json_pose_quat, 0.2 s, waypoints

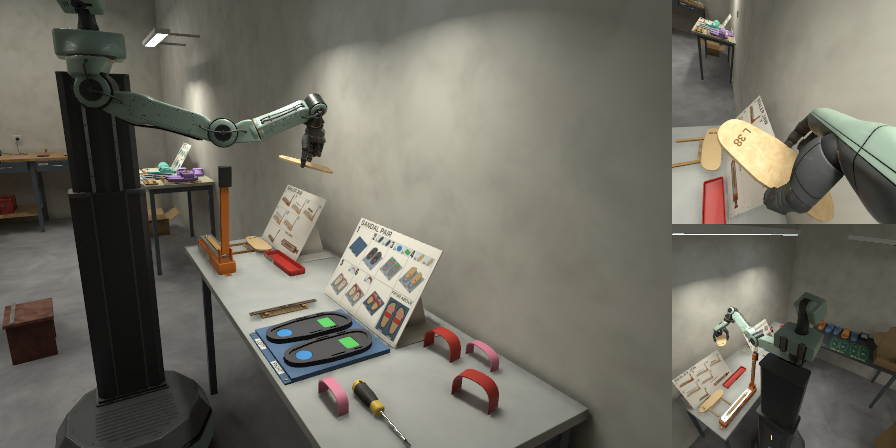R 127 719 430, -14 -17 -98, -76 65 0, 49, tips 19 11 148, 20 104 150, 8 54 75, -14 51 67. Base. Camera 1727 -30 644, -84 47 -26, 48 88 1
{"arm": {"position": [0.127, 0.719, 0.430], "rotation": [0.101, 0.417, -0.902, 0.045], "gripper": 0.049, "thumb": [0.019, 0.011, 0.148], "index": [0.020, 0.104, 0.150], "middle": [0.008, 0.054, 0.075], "ring": [-0.014, 0.051, 0.067]}, "base": [0.000, 0.000, 0.000]}

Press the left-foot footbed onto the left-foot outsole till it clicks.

{"arm": {"position": [0.128, 0.719, 0.430], "gripper": 0.033, "thumb": [0.020, 0.024, 0.147], "index": [0.021, 0.089, 0.150], "middle": [0.008, 0.053, 0.076]}, "base": [0.046, 0.000, 0.001]}
